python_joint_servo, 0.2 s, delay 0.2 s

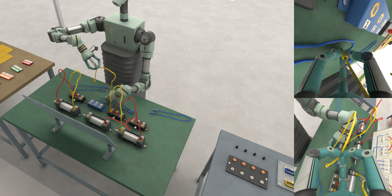R joints 84 40 -74 124 -105 67 -109, 416 6 313, 6 71 -70, 100 -9 0, 1, tips 0 -14 133, 6 3 134, -5 2 133. L joints 17 10 -8 104 108 -137 -140, 418 78 31, -6 -65 -76, 77 -51 38, 9, tips 0 14 146, 9 -5 145, -11 -7 146. Torso joints 437. Base. Camera 1336 811 1234, -64 -28 -71, -45 89 6
right.servo_j([1.462, 0.692, -1.288, 2.168, -1.834, 1.176, -1.906])
right.gripper.move(0.001)
right.move_thumb(0.000, -0.014, 0.133)
right.move_index(0.006, 0.003, 0.134)
right.move_middle(-0.005, 0.002, 0.133)
left.servo_j([0.295, 0.178, -0.147, 1.812, 1.878, -2.385, -2.446])
left.gripper.move(0.009)
left.move_thumb(0.000, 0.014, 0.146)
left.move_index(0.009, -0.005, 0.145)
left.move_middle(-0.011, -0.007, 0.146)
torso.move(0.437)
base.move(0.000, 0.000, 0.000)

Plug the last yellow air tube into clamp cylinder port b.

right.servo_j([1.149, 0.981, -1.165, 2.296, -1.899, 0.797, -1.830])
right.gripper.move(0.000)
right.move_thumb(0.000, -0.009, 0.130)
right.move_index(-0.001, 0.000, 0.129)
right.move_middle(0.001, 0.000, 0.128)
left.servo_j([0.532, 0.376, -0.459, 2.024, 1.954, -2.415, -1.715])
left.gripper.move(0.025)
left.move_thumb(0.000, -0.013, 0.128)
left.move_index(-0.020, 0.012, 0.120)
left.move_middle(0.020, 0.016, 0.117)
